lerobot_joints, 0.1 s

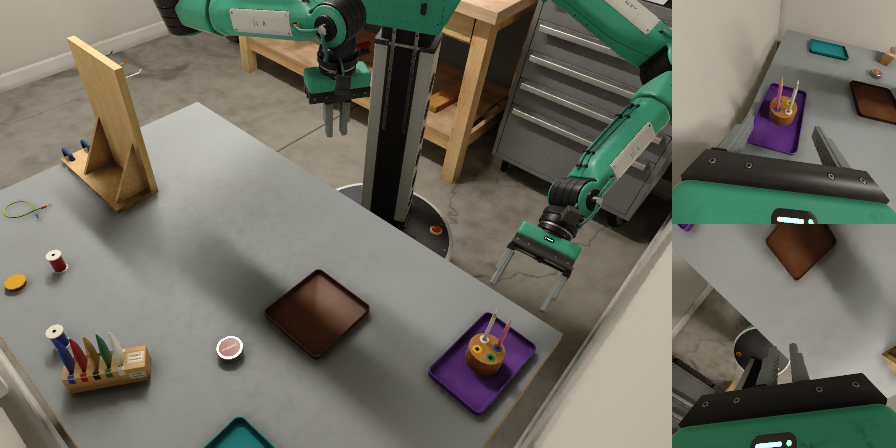R joints 78 17 -77 98 80 -100 44, 545 8 1075, -1 1 -100, 57 -82 -1, 17. L joints 30 65 -57 95 33 -15 36, 656 411 892, 80 -26 -54, -32 -95 -1, 86. Torso joints 736. Base. Camera 1304 264 1618, -67 -22 -71, -34 94 3
{"right_j1.pos": 77.9, "right_j2.pos": 17.0, "right_j3.pos": -77.0, "right_j4.pos": 98.0, "right_j5.pos": 80.0, "right_j6.pos": -100.3, "right_j7.pos": 43.8, "right_grip.pos": 15, "left_j1.pos": 30.3, "left_j2.pos": 65.2, "left_j3.pos": -56.8, "left_j4.pos": 95.2, "left_j5.pos": 32.8, "left_j6.pos": -15.0, "left_j7.pos": 35.8, "left_grip.pos": 78, "t1.pos": 736.1, "forward.pos": 0.0, "left.pos": 0.0, "turn_left.pos": 0.0}

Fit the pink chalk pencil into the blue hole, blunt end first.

{"done": true}
